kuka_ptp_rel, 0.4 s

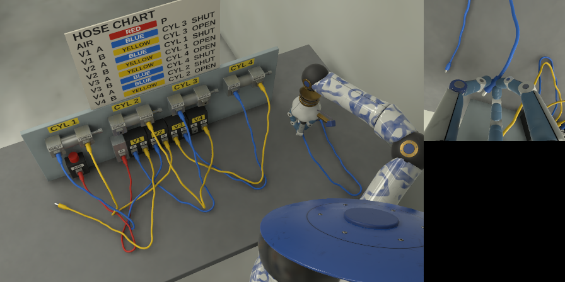R joints -105 -53 -93 97 -55 81 -63, 493 -182 150, 5 -1 -100, 16 99 0, 6, tips 0 -15 145, 7 7 144, -4 8 142. Torso joints 507. Base. Camera -217 440 1387, 52 -23 -82, -42 -91 -1

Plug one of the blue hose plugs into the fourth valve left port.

PTP_REL {A1 1.88, A2 6.09, A3 7.40, A4 12.69, A5 4.87, A6 -4.00, A7 9.01}
GRIP(8.9)
